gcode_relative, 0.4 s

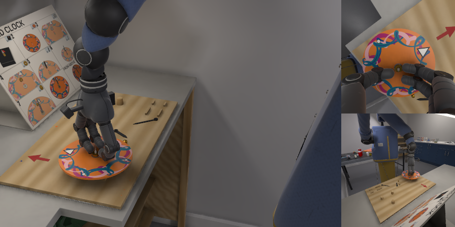R 601 231 62, -1 0 -100, 99 -16 -1, 16, tips 0 -20 159, 15 18 161, -15 18 160. Base. Camera -61 734 631, 57 -66 -49, -75 -67 3

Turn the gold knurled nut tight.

G91 G1 X0.5 Y0.8 Z1.6 A0.0 B0.0 C0.0 S16.1
